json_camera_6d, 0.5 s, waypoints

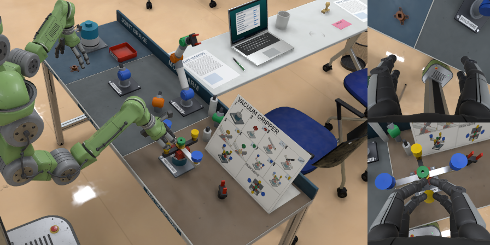R -54 69 1690, 48 45 75, 37 67 -65, 3, tips 18 -9 147, 18 10 147, -18 16 148, -18 -11 146. L -516 -294 1995, -5 71 71, 88 37 -31, 126, tips 18 74 147, 18 -74 147, -18 -74 147, -18 74 147. Base. Camera 1400, 7 -72 -70
{"right": {"position": [-0.054, 0.069, 1.690], "rotation": [0.792, -0.591, -0.154, 0.372, 0.666, -0.646], "gripper": 0.003, "thumb": [0.018, -0.009, 0.147], "index": [0.018, 0.010, 0.147], "middle": [-0.018, 0.016, 0.148], "ring": [-0.018, -0.011, 0.146]}, "left": {"position": [-0.516, -0.294, 1.995], "rotation": [0.476, -0.604, 0.639, 0.878, 0.369, -0.305], "gripper": 0.126, "thumb": [0.018, 0.074, 0.147], "index": [0.018, -0.074, 0.147], "middle": [-0.018, -0.074, 0.147], "ring": [-0.018, 0.074, 0.147]}, "base": [0.000, 0.000, 0.000]}

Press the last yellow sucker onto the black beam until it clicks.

{"right": {"position": [-0.059, 0.089, 1.706], "rotation": [0.803, -0.580, -0.138, 0.372, 0.668, -0.644], "gripper": 0.003, "thumb": [0.018, -0.010, 0.147], "index": [0.018, 0.010, 0.147], "middle": [-0.018, 0.005, 0.146], "ring": [-0.018, -0.009, 0.147]}, "left": {"position": [-0.515, -0.294, 1.995], "rotation": [0.476, -0.604, 0.639, 0.878, 0.369, -0.305], "gripper": 0.126, "thumb": [0.018, 0.074, 0.147], "index": [0.018, -0.074, 0.147], "middle": [-0.018, -0.074, 0.147], "ring": [-0.018, 0.074, 0.147]}, "base": [0.000, 0.000, 0.000]}
